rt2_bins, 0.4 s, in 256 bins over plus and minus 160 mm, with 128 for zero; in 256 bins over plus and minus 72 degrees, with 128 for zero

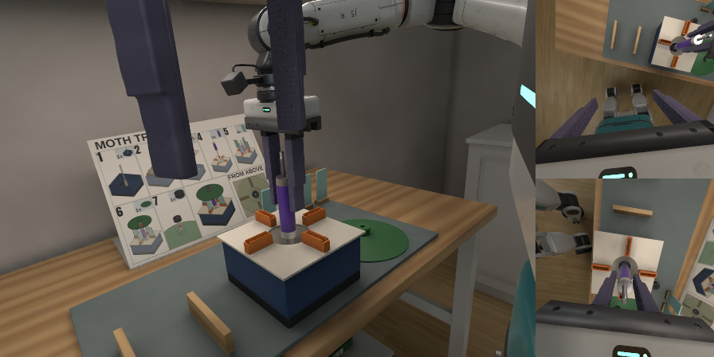R 418 -282 165, 0 0 -100, 94 -35 0, 38. L 304 -35 328, 0 0 -100, 0 -100 0, 128. Camera 169 149 364, 52 -80 -30, -85 -52 -10

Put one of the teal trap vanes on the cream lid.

0 129 83 137 128 128 128 207 128 128 128 128 128 128 0
